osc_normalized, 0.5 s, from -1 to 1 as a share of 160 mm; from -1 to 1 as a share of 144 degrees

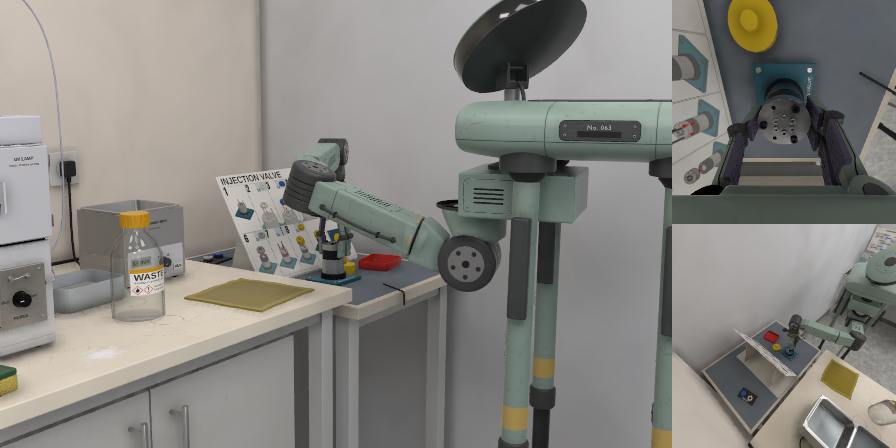R 667 -343 85, 0 0 -100, -98 22 0, 54. Base. Camera -141 1464 477, 40 -90 -16, -91 -40 0

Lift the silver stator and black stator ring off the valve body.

[0.000, -0.001, 0.035, 0.000, 0.000, 0.000, 0.24, 0.000, 0.000, 0.000]
